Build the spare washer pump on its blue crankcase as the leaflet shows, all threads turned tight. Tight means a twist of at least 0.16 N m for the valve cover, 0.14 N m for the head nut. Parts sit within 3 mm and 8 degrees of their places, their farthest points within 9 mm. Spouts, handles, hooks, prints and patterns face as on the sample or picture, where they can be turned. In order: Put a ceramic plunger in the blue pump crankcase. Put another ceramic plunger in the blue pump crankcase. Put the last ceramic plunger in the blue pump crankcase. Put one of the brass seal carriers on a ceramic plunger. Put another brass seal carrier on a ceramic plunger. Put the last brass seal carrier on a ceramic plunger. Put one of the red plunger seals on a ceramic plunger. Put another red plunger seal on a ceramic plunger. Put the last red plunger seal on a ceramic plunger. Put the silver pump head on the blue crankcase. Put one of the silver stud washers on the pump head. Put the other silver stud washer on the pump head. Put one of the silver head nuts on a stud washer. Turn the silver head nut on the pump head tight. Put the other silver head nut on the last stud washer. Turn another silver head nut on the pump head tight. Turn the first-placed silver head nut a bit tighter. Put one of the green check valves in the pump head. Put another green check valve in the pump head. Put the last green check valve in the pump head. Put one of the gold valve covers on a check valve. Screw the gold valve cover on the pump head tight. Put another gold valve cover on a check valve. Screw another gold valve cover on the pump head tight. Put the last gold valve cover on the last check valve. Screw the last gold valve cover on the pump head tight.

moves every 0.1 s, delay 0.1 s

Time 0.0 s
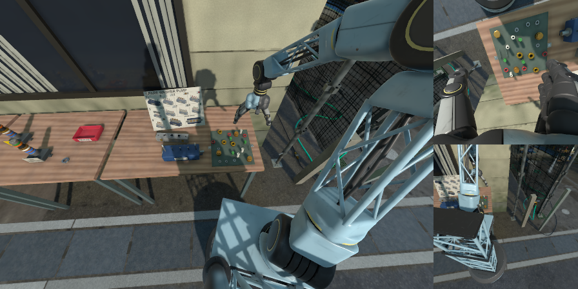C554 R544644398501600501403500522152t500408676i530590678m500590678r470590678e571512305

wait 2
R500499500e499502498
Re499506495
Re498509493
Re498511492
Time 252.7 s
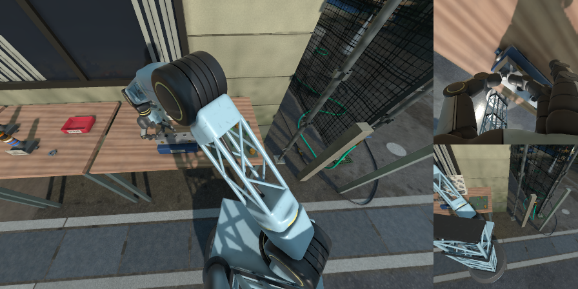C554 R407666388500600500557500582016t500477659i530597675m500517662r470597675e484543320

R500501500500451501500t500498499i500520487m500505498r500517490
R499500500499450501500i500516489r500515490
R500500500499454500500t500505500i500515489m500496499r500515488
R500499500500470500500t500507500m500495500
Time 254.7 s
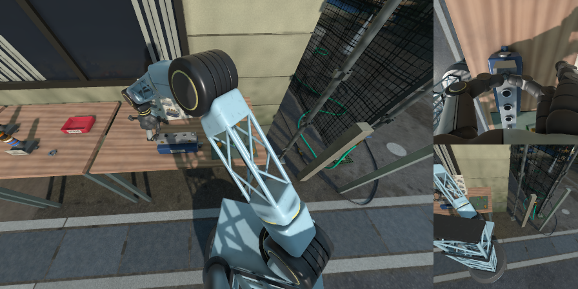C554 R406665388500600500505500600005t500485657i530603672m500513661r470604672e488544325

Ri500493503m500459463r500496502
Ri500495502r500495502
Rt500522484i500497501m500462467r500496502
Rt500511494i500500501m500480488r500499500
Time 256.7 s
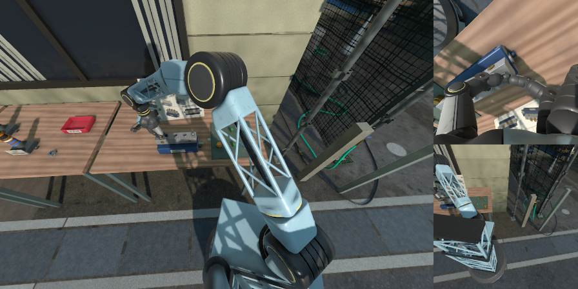C554 R406666387500600500416500555011t500481658i530625657m500515661r470625657e495547334

Rm500494499
Rt500501499m500497498r500499501
Rt500512494i500497503m500481488r500495504
R501500499500506500500t500522487i500493506m500468475r500493506
R501500500500513500500t500526482i500491508m500462466r500493506
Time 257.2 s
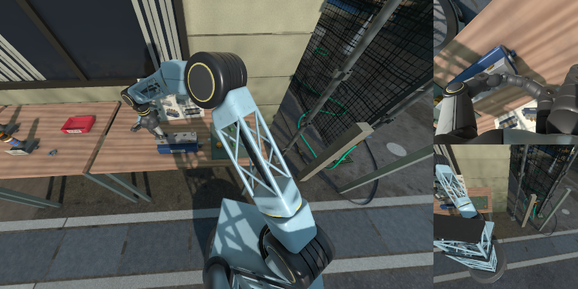C554 R406666387500600500417500555009t500481657i530624658m500513661r470622659e495547334

R501500500500513500500i500492506m500461465r500492506
R500501500500507500500t500527481i500492506m500459464r500492506
Ri500492506r500492506
Ri500492505r500492505
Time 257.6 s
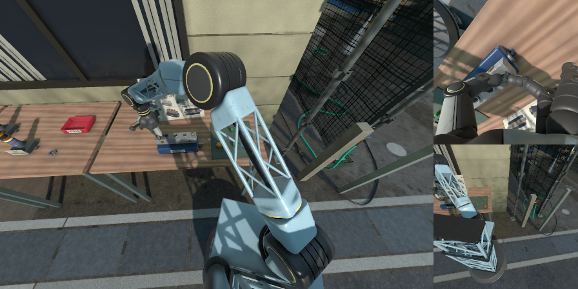C554 R406666388500600500425500566009t500482658i530612667m500514661r470612667e494547333

R500501500i500493505m500459463r500492505
R500501500500503500500i500496502r500493504
R500501500500510500500i500496502r500493504
R501501500500517500500i500501499r500494503
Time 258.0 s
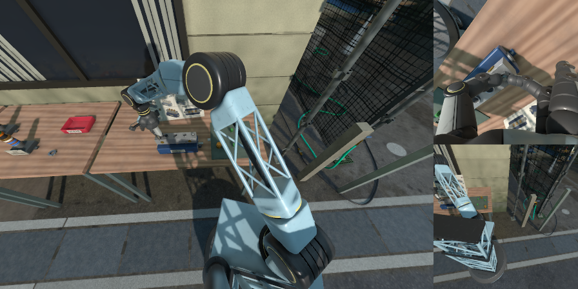C554 R406665387500600499427500568009t500482658i530605672m500514661r470604672e494547333

R501501500500521500500
R501501500500522500500r500496502
R501501500500522499500
R501501500500520499500i500505497r500496501
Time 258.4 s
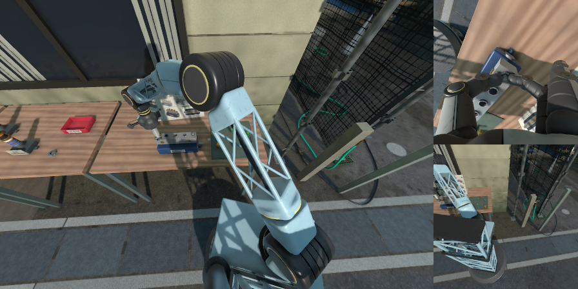C554 R406665388500600499448501586009t500482658i530603673m500514661r470598675e492546330

R500501500501513500500
hold
hold
R500501500500507500500
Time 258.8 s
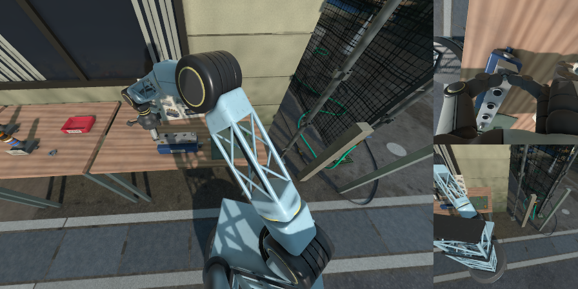C554 R406665388500600500461500592009t500482658i530607671m500514662r470595676e491545329

R501501500500514499500
R501501500500518499500
R501501500500519500500
R501501500500520500500
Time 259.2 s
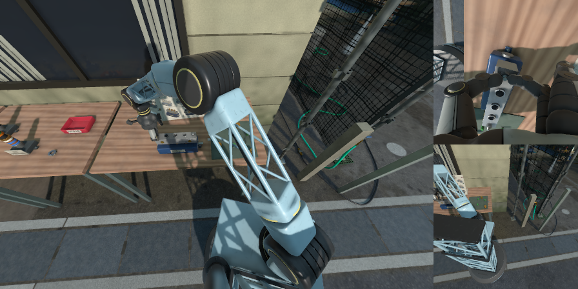C554 R406665388500600499478501598009t500482658i530608670m500514662r470595676e490545327

R501501500500519500500
R500501500501513499500
hold
R500501500500502500500
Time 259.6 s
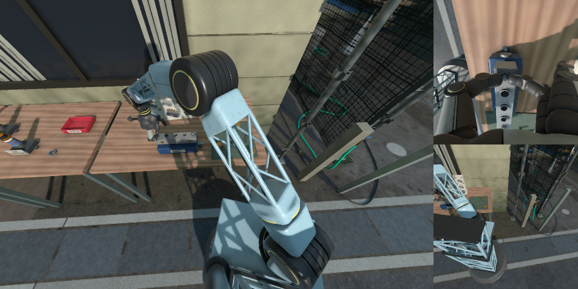C554 R406665388500600500498500600009t500482658i530608670m500514662r470595676e488545326

hold
hold
Rt500515491m500475484
Rt500500499m500499500
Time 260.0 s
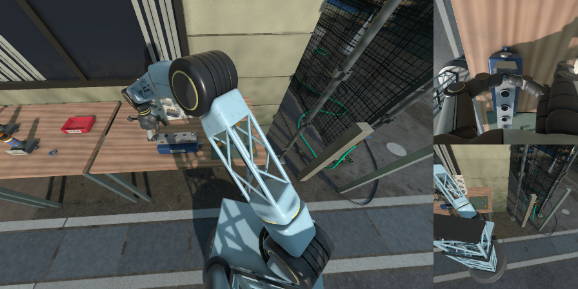C554 R406665388500600499498501600009t500482658i530608670m500514662r470595676e488545326

R500500500t500499500m500501500
R501499500t500499500
R503493500t500499500m500502500
R507488501t500498500i500501499m500502500r500502499
R519482501500497500500t500496500i500507495m500505499r500512494
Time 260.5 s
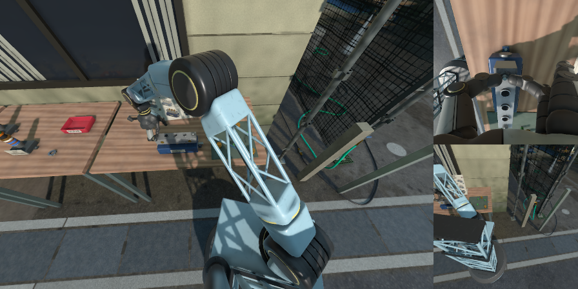C554 R407664388500600499499501600011t500481658i530608670m500515662r470595676e490543325

R532479502500494500500t500495500m500507499r500520489
R545480503500490500500t500497500i500514489m500505499r500517490
R552484503500486500500i500510492r500514490
R555490503500484500500i500509493r500511492
